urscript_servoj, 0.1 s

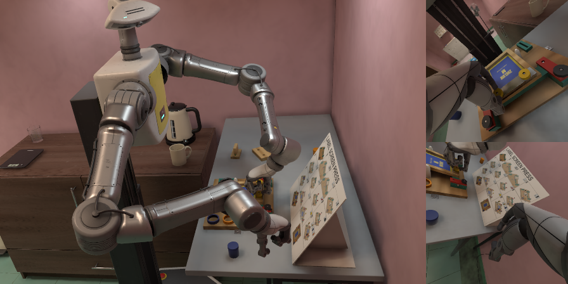R joints -10 70 -7 121 75 -51 -18, 465 -442 151, 0 0 -100, 74 67 0, 17, tips 16 27 122, 17 75 123, 7 47 80, -11 43 71. L joints 78 10 -95 80 116 -79 -114, 453 -67 77, -1 -1 -100, 99 -17 -1, 8, tips 17 -35 121, 18 -69 123, 7 -49 68, -11 -46 60. Torso joints 910. Base. Camera 399 -1259 922, -7 89 -45, 99 3 -11
servoj([-0.1677, 1.2167, -0.1144, 2.1133, 1.3074, -0.8953, -0.3112]) # right
rq_move(213) # right
set_thumb([0.016, 0.027, 0.122]) # right
set_index([0.017, 0.075, 0.123]) # right
set_middle([0.007, 0.047, 0.080]) # right
set_ring([-0.011, 0.043, 0.071]) # right
servoj([1.3527, 0.1826, -1.6558, 1.3911, 2.0314, -1.3748, -1.9912]) # left
rq_move(236) # left
set_thumb([0.017, -0.035, 0.121]) # left
set_index([0.018, -0.069, 0.123]) # left
set_middle([0.007, -0.049, 0.068]) # left
set_ring([-0.011, -0.046, 0.060]) # left
set_torso([0.910])
set_base([0.000, 0.000, 0.0000])

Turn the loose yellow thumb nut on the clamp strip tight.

servoj([-0.1672, 1.2161, -0.1151, 2.1141, 1.3059, -0.8952, -0.3103]) # right
set_thumb([0.016, 0.028, 0.122]) # right
servoj([1.4003, 0.0757, -1.7241, 1.3744, 1.9294, -1.5341, -2.2940]) # left
rq_move(255) # left
set_thumb([0.018, -0.047, 0.117]) # left
set_index([0.020, -0.056, 0.117]) # left
set_middle([0.007, -0.048, 0.068]) # left
set_ring([-0.011, -0.046, 0.061]) # left
set_base([0.000, 0.000, -0.0001])
